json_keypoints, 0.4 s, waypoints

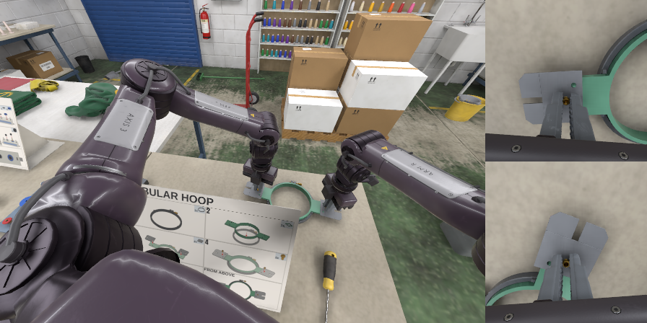R 578 -6 39, 0 1 -100, -74 -68 -1, 8. L 507 237 39, 0 0 -100, 14 -99 0, 8. Base. Head 34 46. Camera 123 47 625, 57 39 -72, 56 -83 0
{"right": {"points": [577.5, -7.4, 158.5, 587.8, 3.4, 38.6, 567.4, -15.4, 38.4]}, "left": {"points": [506.6, 237.1, 159.0, 508.6, 223.4, 39.0, 504.8, 251.0, 39.1]}, "base": [0.0, 0.0, 0.000], "head": [0.599, 0.800]}

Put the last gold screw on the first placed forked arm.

{"right": {"points": [576.5, -7.3, 157.2, 585.9, -7.8, 37.1, 566.0, -5.8, 37.2]}, "left": {"points": [507.1, 237.0, 158.9, 500.9, 229.5, 38.9, 513.2, 245.3, 38.9]}, "base": [-0.1, 0.2, 0.000]}
